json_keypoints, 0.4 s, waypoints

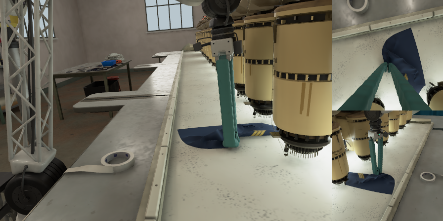R 701 61 27, 7 -3 -100, 31 95 0, 2. Camera 575 -648 352, -10 95 -30, 99 8 -8
{"arm": {"points": [692.5, 63.9, 146.4, 697.4, 50.1, 26.8, 704.2, 71.0, 26.7]}}

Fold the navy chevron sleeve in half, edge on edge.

{"arm": {"points": [691.7, 66.8, 145.7, 697.1, 50.3, 26.3, 704.2, 73.7, 25.9]}}
